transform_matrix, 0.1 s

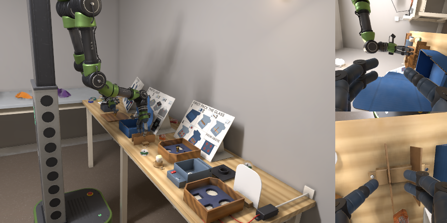R 425 -188 86, 0 10 -99, 0 99 10, 40, tips 0 -29 145, 12 28 147, -12 28 147. L 379 168 171, 1 -99 11, 0 -11 -99, 40, tips 0 29 146, 12 -28 147, -12 -28 147. Base. Camera -244 -1605 714, 49 82 -29, 86 -50 6
right matrix: -1.000 0.004 0.004 0.425 0.004 0.995 0.104 -0.188 -0.003 0.104 -0.995 0.086; gripper: 0.040; thumb: 0.000 -0.029 0.145; index: 0.012 0.028 0.147; middle: -0.012 0.028 0.147
left matrix: -1.000 -0.002 0.006 0.379 -0.006 -0.105 -0.994 0.168 0.003 -0.994 0.105 0.171; gripper: 0.040; thumb: 0.000 0.029 0.146; index: 0.012 -0.028 0.147; middle: -0.012 -0.028 0.147
base: 0.000 0.000 0.000

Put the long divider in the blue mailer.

right matrix: -1.000 0.004 0.004 0.425 0.004 0.995 0.104 -0.188 -0.003 0.104 -0.995 0.079; gripper: 0.037; thumb: 0.000 -0.027 0.145; index: 0.012 0.025 0.147; middle: -0.012 0.025 0.147
left thumb: 0.000 0.029 0.145
